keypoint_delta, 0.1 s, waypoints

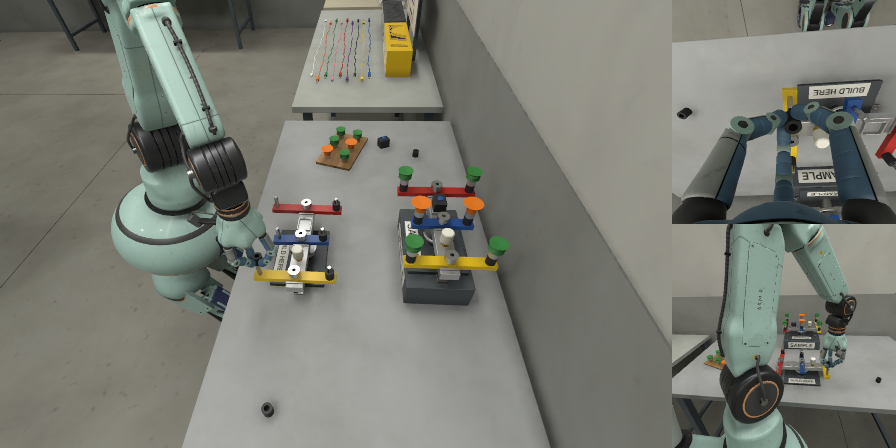R -197 581 447, 1 100 0, 61 -1 79, 11, tips 0 -4 145, 16 9 146, -16 9 146. Base. Camera 723, -2 73 69, 100 3 0

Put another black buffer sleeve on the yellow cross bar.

R496501502505499508492499491t500502499i495499498m505499498 B500500500
